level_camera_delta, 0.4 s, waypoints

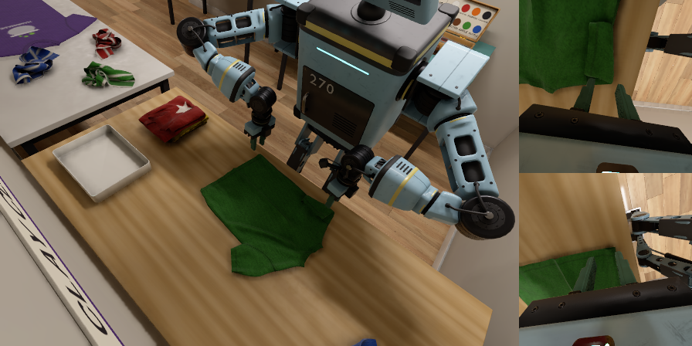R 68 771 760, 1 100 1, 74 -1 67, 33. L 326 769 514, -3 100 -2, 75 3 66, 36. Base. Camera 844, 8 78 62, 100 -10 0

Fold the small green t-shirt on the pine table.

R511534492500500500494 L500534500500500500500 B500500500
